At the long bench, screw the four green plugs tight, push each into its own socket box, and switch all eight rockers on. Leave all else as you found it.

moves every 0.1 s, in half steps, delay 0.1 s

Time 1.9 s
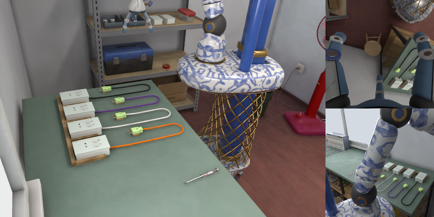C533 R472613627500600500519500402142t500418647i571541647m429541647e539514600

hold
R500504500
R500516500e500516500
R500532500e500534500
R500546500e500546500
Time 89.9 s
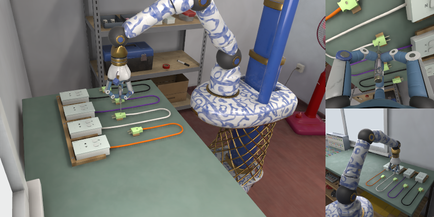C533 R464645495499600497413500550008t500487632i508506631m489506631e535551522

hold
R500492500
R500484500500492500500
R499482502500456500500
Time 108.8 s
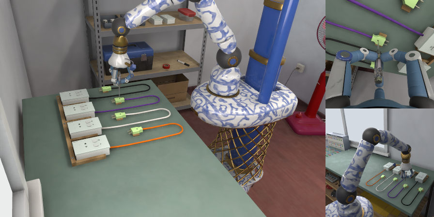C533 R459645526493600501401493489008t500487632i509505631m489505631e535547538

R500504500500568500500t499515490i490490490
R500504500499568502500t499515490
R500504500499566502500t499515490
R500504500500562500500t499515490
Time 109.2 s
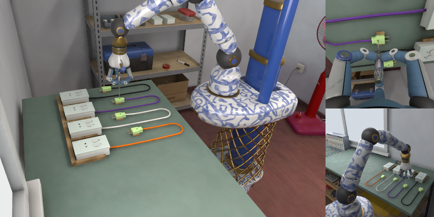C533 R459645526494600504407493535008t500487632i509505631m489505631e535548535

R500504500500542500500t499515490m520484477
Rt499515490
Rt499515490m519484478
Rt499515490
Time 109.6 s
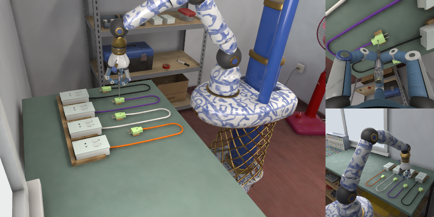C533 R459645526495600506418493557008t500487632i509505631m489505631e535548533

R500504500500504500500t499515490
R500504500500526500500t499515489m520484477
R500504500500548500500t499515489
R500504500500560500500t499515490
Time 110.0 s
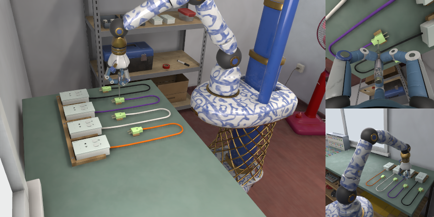C533 R459645526496600506429493570008t500486632i509505631m489505631e534548532

R500504500500560500500t499515490m519484478
R500504500500540500500t499515490
Rt499515489m520484477
Rt499516490
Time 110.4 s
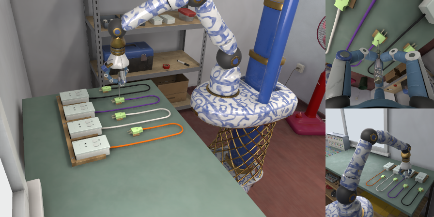C533 R459645526498600507451493587008t500486632i509505631m489505631e534549530

Rt499516490
R500504500498506499500t499515490m520485478
R500504500498532499500t499515490
R500504500500558500500t499516490
R501504498500572500500t499516489m520484477
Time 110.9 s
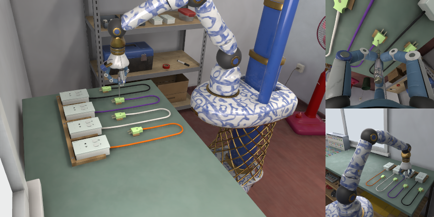C533 R459645526499600507464493593008t500486632i509505631m489505631e533550528

R500504500500572500500t499516490
R500504500500548500500t499516490m520485478
Rt499516490
Rt499516489
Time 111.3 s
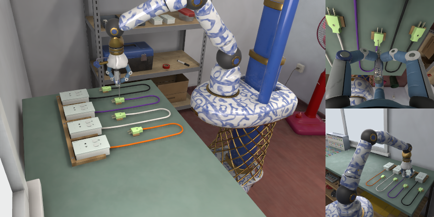C533 R459645526502600507503493600008t500487632i509505631m489505631e532551526

Rt499516489m520484477
R500502500t499516489
R500494500t499516490
R500488500500494500500t499516489
R494486498500456500500t499516490
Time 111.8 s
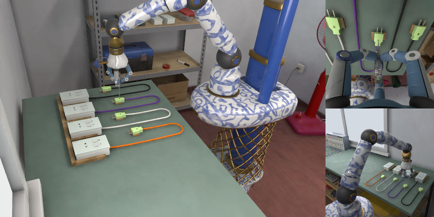C533 R459645526502600507503493600008t500487632i509505631m489505631e533551526

R490492499500416500500t499516490
R486500497500396500500t499516489
R489504496500398500500t499516489
R492502497500434500500t499516489
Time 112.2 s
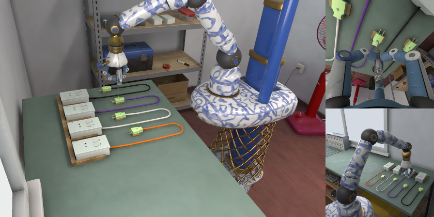C533 R457644526498600507447493585008t500487632i509505631m489505631e533550530

Rt499516489
Rt499516489i490490490
Rt499516489
R500500500500492500500t499516489
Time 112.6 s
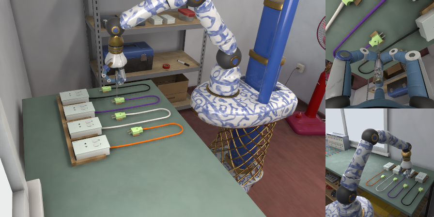C533 R456644525496600506432493573008t500487632i509505631m489505631e533550531

R500498500501454498500t499516489
R503496499499414497500t499516489
R502496501499394497500t499516489
R502498501500388500500t499516489
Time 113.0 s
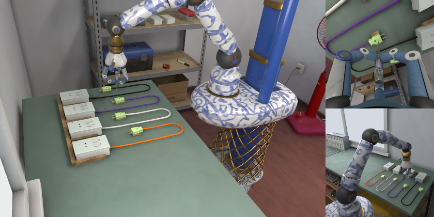C533 R457643525495600505412493548008t500487632i509505631m489505631e533549533

R503502499500388500500t499516489
R502502501500396500500t499516489
R500502500500434500500t499516489
R500502500500474500500t499516489
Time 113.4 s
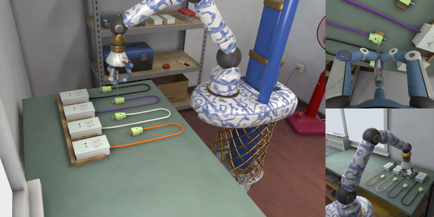C533 R457644525493600500406493466008t500487632i509505631m489505631e534547540

Rt499516489
Rt499516489i490489490
R499498502500494500500t499516489
R501496503501458498500t499516489m521485476
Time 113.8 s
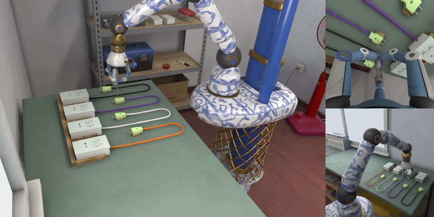C533 R457644525493600499408493460008t500487632i509505631m489505631e534548540

R501496504501422498500t499516489
R502498507498402499500t499516489
R501500509498398499500t499516489
R501500509500398500500t499516489
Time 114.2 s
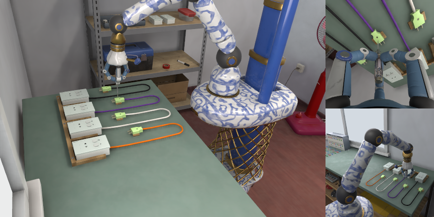C533 R457643526495600496443493418008t500487632i509505631m489505631e533548546

R500502506500404500500t499516489
R501502504500438500500t499516489
R499502502500476500500t499516489
Rt499516489
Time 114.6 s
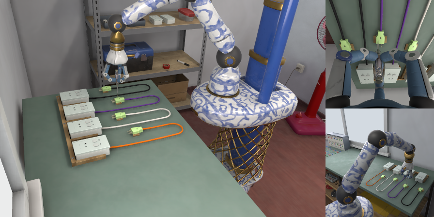C533 R457644527498600494494493400008t500487632i509505631m489505631e531549549

Rt499516489
R503498499t499516489
R508500494t499516489
R514500490499500497500t499516489
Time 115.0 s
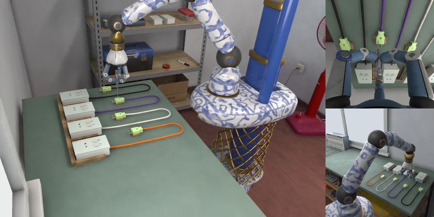C533 R458644527497600493494493400008t500487632i509505631m489505631e532549549

R512502491t499516489
Rt499516489
R500502500t499516489
Rt499516489
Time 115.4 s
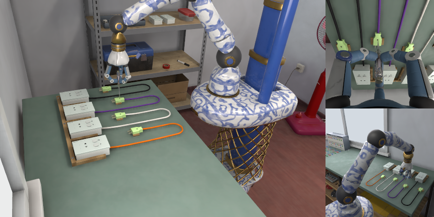C533 R459644526499600493494493400008t500487632i509505631m489505631e532549549

Rt499516489
Rt499516489
Rt499516489m521485477
R500502500t499516489
Rt499516489
R500506500t499516489
R500506500t499516489e497502508
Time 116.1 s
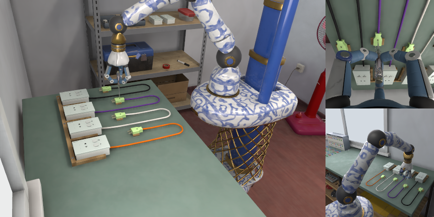C533 R459645526499600493494493400008t500487632i509505631m489505631e531549549

R500506500t499516489
Rt499516489
Rt499516489m520485477
Rt499516489
R500502500500504500500t499516489
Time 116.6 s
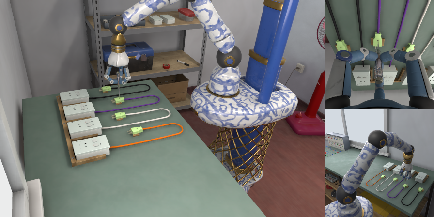C533 R459645526499600493495493400008t500487632i509505631m489505631e531549550

R500502500500532500500t499516489
R500504500500560500500t499516489
R499504502500572500500t499516489
R501504503500570500500t499516489
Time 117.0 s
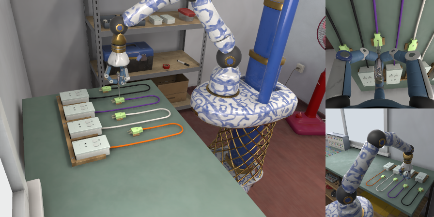C533 R459645526497600494468493406008t500487632i509505631m489505631e532548547

R500504500500568500500t499516489
R500504500500568500500t499516489m520485478
R500504500502568501500t499516489
R500504500502568501500t499516489
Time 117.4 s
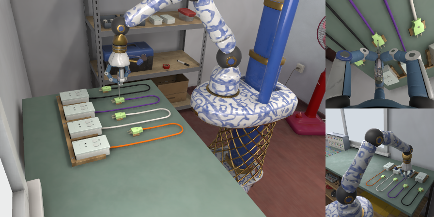C533 R459645526494600496432493427008t500487632i509505631m489505631e534547545

R500504500500566500500t499516489
R500504500500562500500t499516489
R500504500500540500500t499516489
R500504500500518500500t499516489
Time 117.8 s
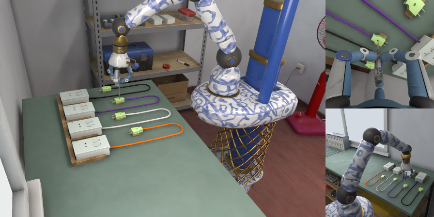C533 R459645526493600499405493469008t500487632i509505631m489505631e535547540

Rt499516489
Rt499516489
R502504501500504500500t499516489
R502502501500528500500t499516489
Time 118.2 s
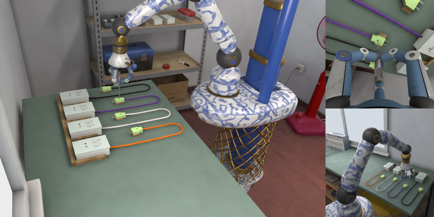C533 R459645526493600500404493473008t500487632i509505631m489505631e535547540

R500502500500556500500t499516489
R498502499500570500500t499516489
R500502500500574500500t499516489
R500502500500574500500t499516489
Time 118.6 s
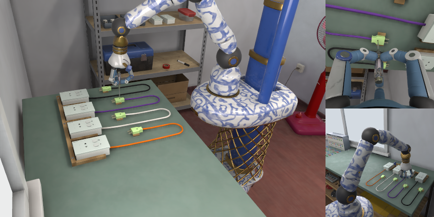C533 R459645526493600502401493511008t500487632i509505631m489505631e535547536

R500502500500574500500t499516489
R499502502500574500500t499516489
R500502500499570502500t499516489m521485477
R500502500502544501500t499516489
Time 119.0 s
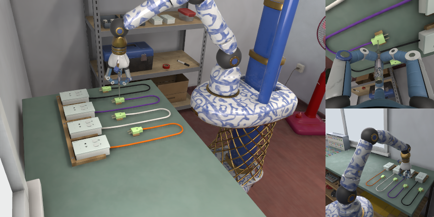C533 R459645526495600505420493559008t500487632i509505631m489505631e534548532

Rt499516489m520485478
R500502500500504500500t499516489
Rt499516489m520485477
Rt499516489
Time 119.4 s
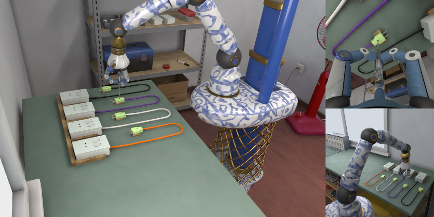C533 R459645526496600506429493570008t500487632i509505631m489505631e534548532

R500494500t499516489
R500488500500492500500t499516489
R496486499500456500500t499516489
R492492497500416500500t499516489
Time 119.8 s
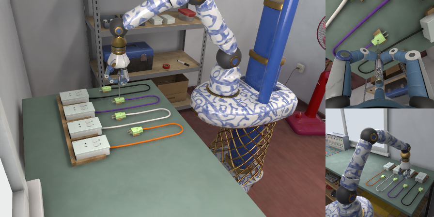C533 R459644526496600506427493568008t500487632i509505631m489505631e535548532

R491498497500396500500t499516489
R491504497498398499500t499516489
R494504498499434497500t499516489
R496502499500474500500t499516489
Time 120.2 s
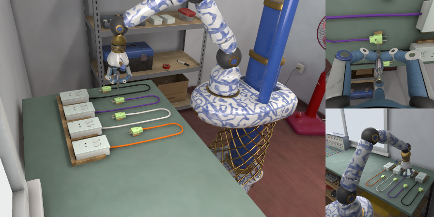C533 R457644525493600501400493503008t500487632i509505631m489505631e534548537

Rt499516489
Rt499516489
R502498501500494500500t499516489
R503498499500456500500t499516489
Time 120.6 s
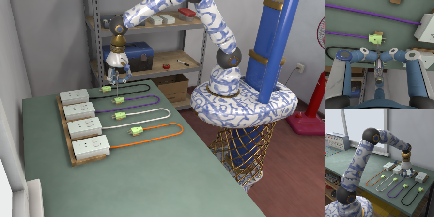C533 R457644525493600501400493498008t500487632i509505631m489505631e534548537

R503496497500414500500t499516489
R505496498501392498500t499516489i489490490
R506498496501388498500t499516489
R506502496500386500500t499516489
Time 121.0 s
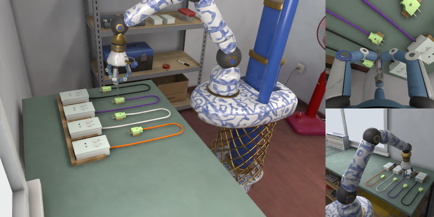C533 R458643524493600498414493450008t500487632i509505631m489505631e534547541

R503504497498394499500t499516489
R503502499498432499500t499516489
R500500500500474500500t499516489
Rt499516489
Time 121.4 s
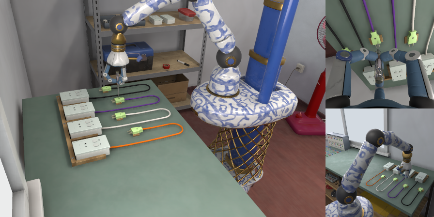C533 R458644524496600493468492406008t500487632i509505631m489505631e533548546

Rt499516489
R500500500500506500500t499516489
R499498502500534500500t499516489
R497496501500562500500t499516489
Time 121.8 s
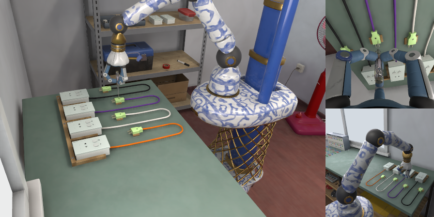C533 R458644524496600494464493407008t500487632i509505631m489505631e533548546

R494496504500578500500t499516489
R494500506500582500500t499516489
R494502506500582500500t499516489
R497502503500576500500t499516489
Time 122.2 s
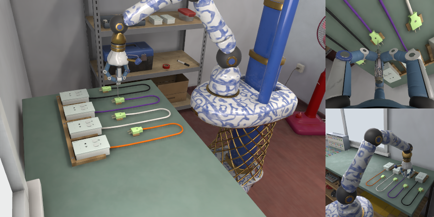C533 R457643525493600497421493440008t500487632i509505631m489505631e534547542

R497502501500550500500t499516489
Rt499516489
Rt499516489
Rt499516489
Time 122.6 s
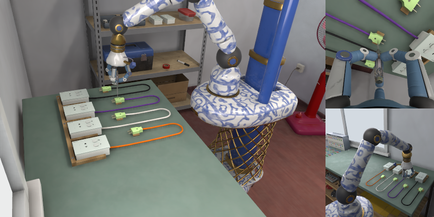C533 R457644525493600499406493465008t500487632i509505631m489505631e534548540

R502500501t499516489m520484477
R509500503500498500500t499516489
R517500506500496500500t499516489
R513500505t499516489
R504502501t499516489
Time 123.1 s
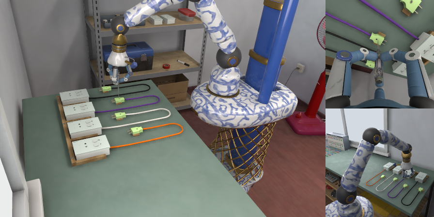C533 R459644526493600499407493464008t500487632i509505631m489505631e535546540

Rt499516489
Rt499516489
Rt499516489
Rt499516489
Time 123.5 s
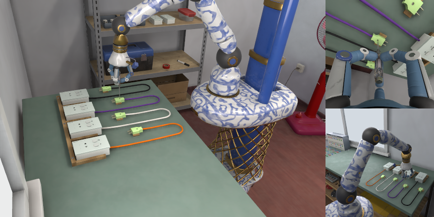C533 R459644526493600499407493464008t500487632i509505631m489505631e535546540

Rt499516489
R502500501t499516489
R501502503t499516489
R499506502t499516489
R500508500t499516489
Rt499516489
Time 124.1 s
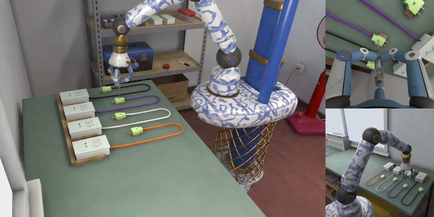C533 R459645526493600499407493464008t500487632i509505631m489505631e535547540

R500502500t499516489m520485478
Rt499516489
Rt499516489
R500502500500504500500t499516489
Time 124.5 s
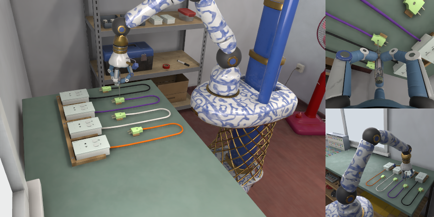C533 R459645526493600499407493464008t500487632i509505631m489505631e535547540

R500502500500528500500t499516489
R500502500500554500500t499516489
R500502500501568503500t499516489
R500502500501572503500t499516489
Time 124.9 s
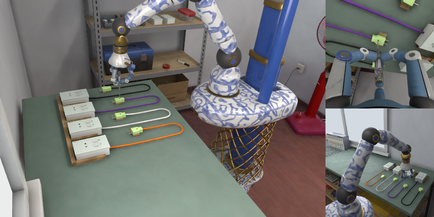C533 R459645526492600501400493494008t500487632i509505631m489505631e535547538

R500502500500572500500t499516489
R498502499500572500500t499516489
R500502500500572500500t499516489
R501502498500568500500t499516489e496506488
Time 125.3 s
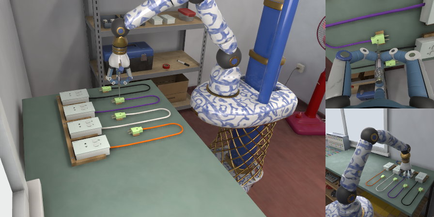C533 R459645526494600505410493544008t500487632i509505631m489505631e535547534

R500502500500544500500t499516489
R499502502500518500500t499516489
Rt499516489
Rt499516489
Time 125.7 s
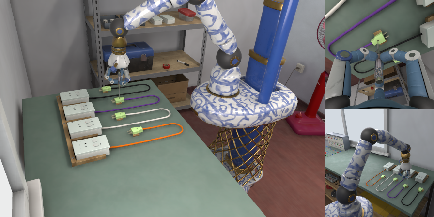C533 R459645526495600505421493561008t500487632i509505631m489505631e535548533

Rt499516489
R500494500t499516489
R500488500500492500500t499516489
R496486499500456500500t499516489m520484477
R493492495500416500500t499516489
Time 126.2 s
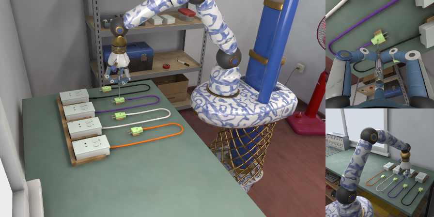C533 R459643526494600505414493550008t500487632i509505631m489505631e535547534

R491500495500396500500t499516489
R491504495500398500500t499516489m520484478
R494502498500434500500t499516489i489491489
Rt499516489m520484477
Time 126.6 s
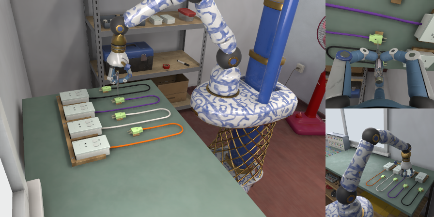C533 R457644525492600501401492491008t500487632i509505631m489505631e535547538

R501500498t499516489
Rt499516489m520484478
R500500500500494500500t499516489
R501498503500456500500t499516489
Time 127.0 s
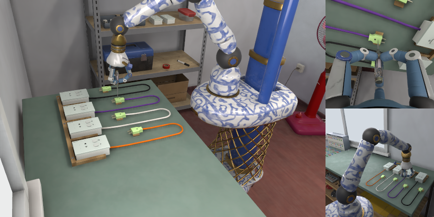C533 R457644525492600500401492486008t500487632i509505631m489505631e534547539

R501496504500414500500t499516489
R501496509500390500500t499516489
R500498511500388500500t499516489
R500502511500388500500t499516489
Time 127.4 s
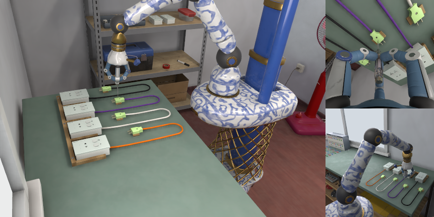C533 R457643526493600495435492425008t500487632i509505631m489505631e534547545

R500504506500396500500t499516489
R501502504500432500500t499516489
Rt499516489
R500500500500496500500t499516489
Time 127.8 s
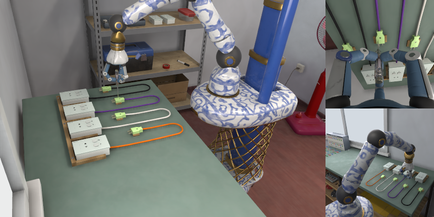C533 R457644527496600493479492403008t500487632i509505631m489505631e532548549

Rt499516489
R501500498500506500500t499516489
R503496492500540500500t499516489
R505496487502578501500t499516489
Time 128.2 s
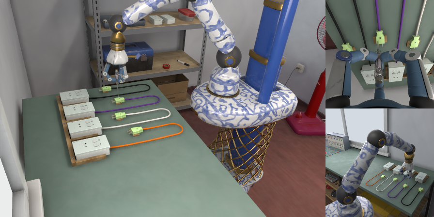C533 R458644527496600493469492405008t500487632i509505631m489505631e532548548

R503498484502598501500t499516489
R503502486501594503500t499516489
R501502490499562502500t499516489
R501500496t499516489
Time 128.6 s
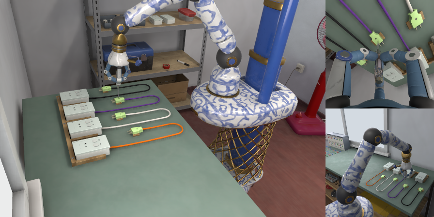C533 R458644524492600498420492440008t500487632i509505631m489505631e535547542

Rt499516489
Rt499516489
R502500501t499516489
R504500508500494500500t499516489
R506500513500490500500t499516489
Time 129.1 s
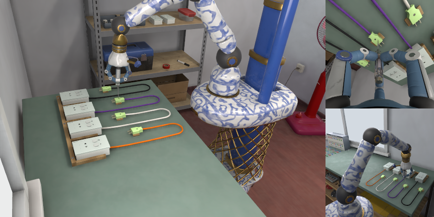C533 R458644524492600497420492441008t500487632i509505631m489505631e535547542

R505500510501492498500t499516489
R502502505t499516489
Rt499516489
Rt499516489
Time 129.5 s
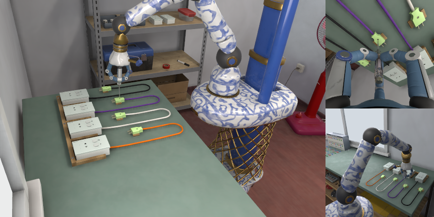C533 R459644526493600497422493437008t500487632i509505631m489505631e535546543

Rt499516489
Rt499516489
R500500500t499516489
R500502500t499516489
R499504497t499516489
R499506497t499516489
R500506500t499516489
